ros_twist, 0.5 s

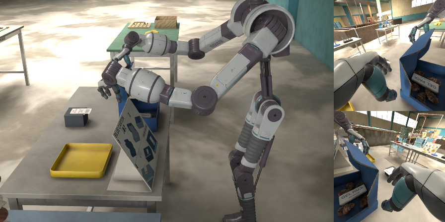R 765 -235 227, -16 37 -91, 83 56 9, 66, tips 22 15 154, 34 102 155, 9 101 154. L 783 152 224, -21 -35 -91, -76 64 -8, 66, tips 21 -15 153, 34 -101 155, 9 -101 154. Base. Camera 523 2047 942, -1 -92 -39, -100 2 -1

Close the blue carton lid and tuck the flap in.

right_twist: {linear: {x: -0.015, y: 0.049, z: -0.005}, angular: {x: 0.01, y: 0.01, z: -0.02}}
right_gripper: {position: 0.065}
right_thumb: {thumb_x: 0.000, thumb_y: 0.000, thumb_z: 0.000}
right_index: {index_x: 0.000, index_y: 0.000, index_z: 0.000}
right_middle: {middle_x: 0.000, middle_y: 0.000, middle_z: 0.000}
left_twist: {linear: {x: -0.015, y: -0.048, z: -0.003}, angular: {x: 0.00, y: 0.00, z: 0.00}}
left_gripper: {position: 0.066}
left_thumb: {thumb_x: 0.000, thumb_y: 0.000, thumb_z: 0.000}
left_index: {index_x: 0.000, index_y: 0.000, index_z: 0.000}
left_middle: {middle_x: 0.000, middle_y: 0.000, middle_z: 0.000}
cmd_vel: {linear: {x: 0.000, y: 0.000}, angular: {z: 0.000}}
